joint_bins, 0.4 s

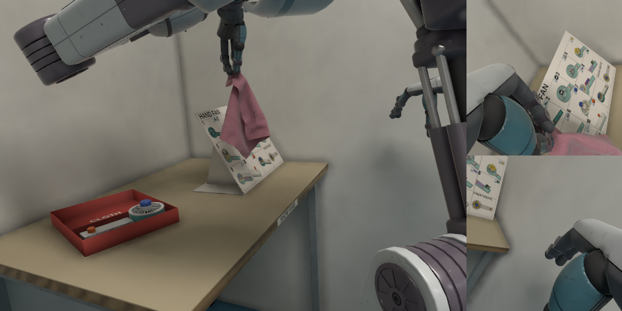R joints -4 32 23 134 43 -60 -2, 512 -396 181, 34 5 -94, 93 15 34, 119, tips 21 -14 152, 30 130 154, 6 130 154. L joints 84 50 -56 136 53 -105 74, 564 146 389, 0 0 -100, -100 -8 0, 0, tips 22 -50 151, 30 -69 154, 6 -68 153. Torso joints 524. Base. Camera -432 378 358, 96 -20 -21, -22 -97 -8

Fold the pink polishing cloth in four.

128 128 128 128 127 128 128 255 128 128 128 128 128 128 128 128 128 152 98 81 117 117 129 164 0 128 128 128 128 128 128 128 128 128 128 128 128 128
